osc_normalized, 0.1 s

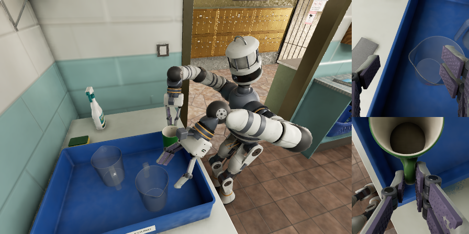R 486 116 192, 13 31 -94, 91 -41 0, 14. L 567 402 244, 67 18 -72, 26 -97 0, 84. Camera 634 703 675, -22 -78 -59, -96 27 0

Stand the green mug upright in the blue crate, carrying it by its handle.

[0.017, 0.043, -0.094, -0.004, 0.001, -0.074, 1.00, 0.000, 0.000, 0.000, 0.000, 0.000, 0.000, -0.40]
